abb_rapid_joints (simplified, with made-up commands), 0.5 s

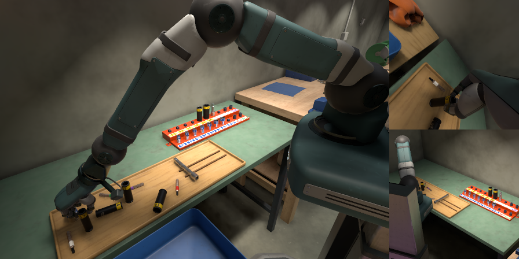R joints -34 59 84 -3 -26, 619 375 79, 23 -17 -96, 58 81 0, 8, tips 16 30 125, 15 62 126, 7 44 65. Torso joints 758. Base. Camera 147 557 554, 44 -75 -49, -87 -49 -3
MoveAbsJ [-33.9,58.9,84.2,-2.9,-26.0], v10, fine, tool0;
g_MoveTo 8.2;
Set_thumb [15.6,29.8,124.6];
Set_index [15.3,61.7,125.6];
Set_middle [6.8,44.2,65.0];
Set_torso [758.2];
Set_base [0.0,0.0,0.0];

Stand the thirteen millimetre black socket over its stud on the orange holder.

MoveAbsJ [-31.9,53.1,88.7,-1.7,-25.3], v100, fine, tool0;
g_MoveTo 0.0;
Set_thumb [14.6,41.8,121.6];
Set_index [17.3,49.7,122.6];
Set_middle [6.8,45.2,63.0];
Set_base [0.1,0.0,0.0];
